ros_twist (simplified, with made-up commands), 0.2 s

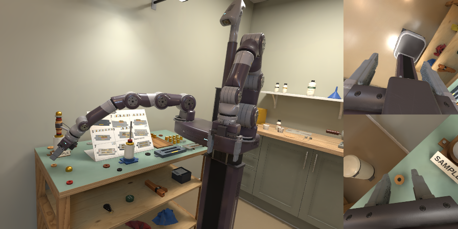R 688 -482 918, 49 -34 -80, -56 -83 1, 45. L 275 231 1102, -1 0 -100, 20 -98 0, 94. Base. Camera 915 606 1363, -68 -72 -18, -74 67 10

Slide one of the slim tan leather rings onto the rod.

right_twist: {linear: {x: 0.032, y: 0.010, z: -0.028}, angular: {x: 0.00, y: -0.06, z: 0.11}}
right_gripper: {position: 0.045}
left_twist: {linear: {x: 0.000, y: 0.000, z: 0.000}, angular: {x: 0.00, y: 0.00, z: 0.00}}
left_gripper: {position: 0.094}
cmd_vel: {linear: {x: 0.000, y: 0.000}, angular: {z: 0.00}}
